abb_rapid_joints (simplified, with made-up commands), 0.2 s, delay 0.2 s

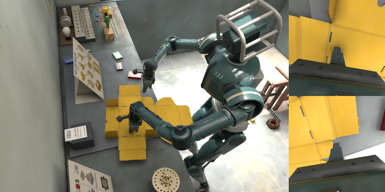R joints 57 45 -66 111 60 -91 60, 451 -180 60, 18 2 -98, 0 -100 -2, 0. L joints 82 24 -101 80 77 -70 59, 547 102 28, 17 0 -98, -1 -100 0, 0. Torso joints 429. Base. Camera 545 846 1148, -6 -67 -74, -100 7 2
T_ROB_R: MoveAbsJ [56.9,45.0,-66.2,111.2,60.1,-90.7,59.6], v10, fine, tool0;
T_ROB_R: g_MoveTo 0.0;
T_ROB_L: MoveAbsJ [82.4,23.6,-100.8,79.7,76.7,-69.8,59.5], v10, fine, tool0;
T_ROB_L: g_MoveTo 0.0;
Set_torso [428.5];
Set_base [0.0,0.0,0.0];

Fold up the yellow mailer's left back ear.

T_ROB_R: MoveAbsJ [54.0,43.4,-68.5,108.3,56.0,-87.6,59.2], v60, fine, tool0;
T_ROB_L: MoveAbsJ [81.4,23.3,-101.3,78.8,76.3,-68.8,59.2], v30, fine, tool0;
